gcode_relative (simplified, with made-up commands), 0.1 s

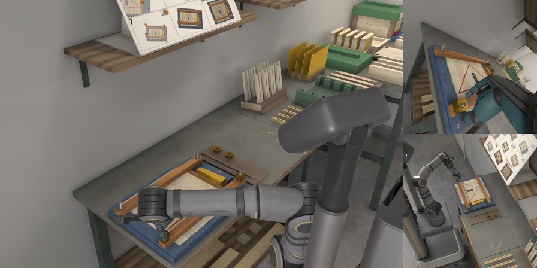R 319 204 76, 1 -1 -100, 53 -84 1, 19, tips 7 18 104, 15 60 105, 5 38 53. Base. Camera -221 674 807, 56 -64 -53, -75 -66 -1

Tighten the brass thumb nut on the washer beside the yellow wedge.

G91 G1 X9.8 Y-9.8 Z6.8 A-0.1 B0.5 C3.2 S24.3
M100 (thumb) 1.7 1.1 1.0
M100 (index) -0.4 -1.0 0.1
M100 (middle) 0.0 -1.3 0.5
